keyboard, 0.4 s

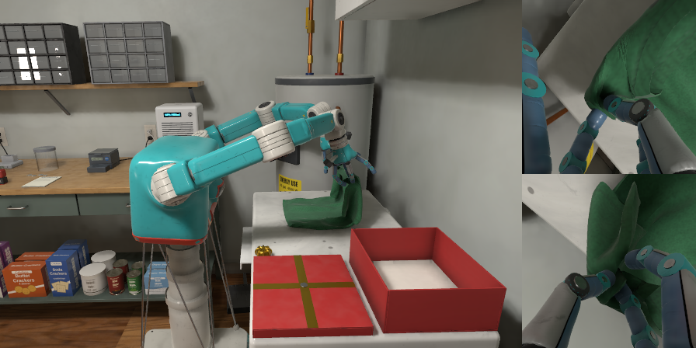R 301 364 1113, 37 93 0, -1 0 100, 0, tips 0 -2 122, 28 0 123, 0 12 123, -76 0 122. L 296 360 1306, 38 92 0, 2 -1 -100, 1, tips 0 3 123, 83 0 119, 0 -12 123, -56 0 130. Base. Camera 529, 0 29 96, 100 2 0

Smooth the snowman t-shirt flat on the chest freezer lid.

R> a47 r48 j1 x1 L> a48 r48 s1 j1 x1
